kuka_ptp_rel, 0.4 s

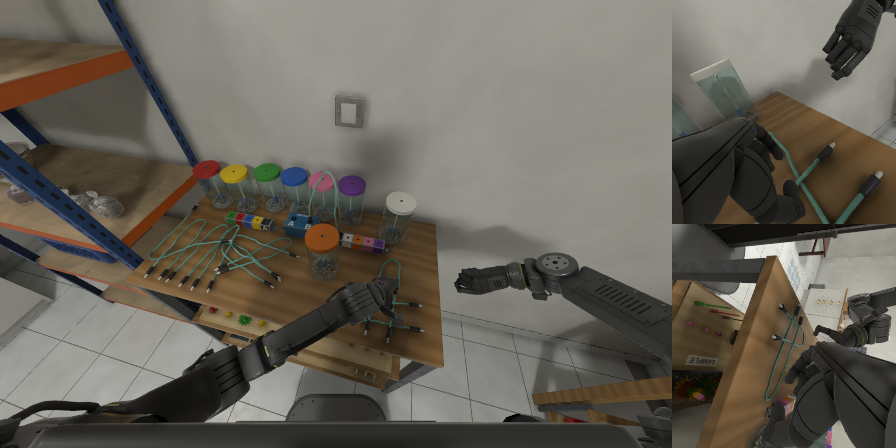R joints 12 74 -40 88 134 -53 -165, 439 -360 92, 69 29 -66, -50 86 -14, 16, tips 14 20 90, 14 59 91, 5 36 62, -8 34 55, -18 33 50. L joints 19 6 -63 100 6 -59 50, 380 -161 67, -8 -36 -93, -90 42 -8, 16, tips 14 -20 90, 14 -59 92, 5 -37 62, -8 -34 56, -18 -33 50. Torso joints 855. Base. Head 0 49. Camera 131 -3 673, 66 0 -75, 0 -100 0

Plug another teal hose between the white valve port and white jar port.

R: PTP_REL {A1 1.65, A2 0.46, A3 -2.29, A4 0.07, A5 0.93, A6 0.56, A7 -0.49}
R: GRIP(16.0)
L: PTP_REL {A1 -1.05, A2 -5.88, A3 0.17, A4 -10.50, A5 -7.19, A6 4.65, A7 14.91}
L: GRIP(15.9)
